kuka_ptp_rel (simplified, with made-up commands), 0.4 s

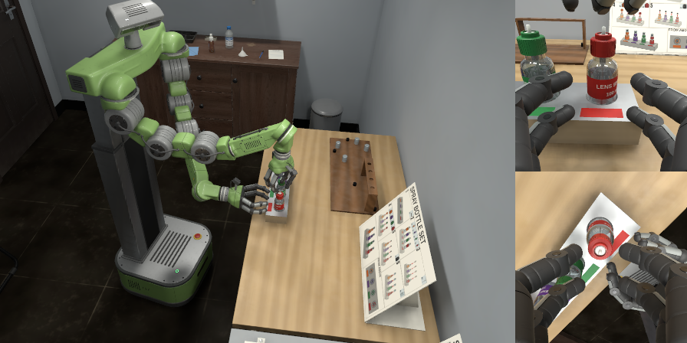R joints -8 51 29 38 76 -165 -147, 662 -111 161, -2 1 -100, -62 -78 0, 33, tips 18 -24 147, 18 24 147, -18 25 147, -18 -24 147. L joints -53 4 58 18 -69 -76 -149, 611 -124 75, 97 21 -8, 21 -98 0, 52, tips 18 34 147, 18 -34 146, -18 -34 147, -18 34 146. Torso joints 671. Base. Camera 950 -1288 1254, -23 73 -65, 95 32 2

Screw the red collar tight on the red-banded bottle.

R: PTP_REL {A1 0.00, A2 -0.14, A3 0.28, A4 -0.13, A5 0.00, A6 0.00, A7 0.00}
R: GRIP(32.4)
L: PTP_REL {A1 2.85, A2 5.24, A3 -4.69, A4 -1.98, A5 -2.41, A6 3.31, A7 0.39}
L: GRIP(52.8)
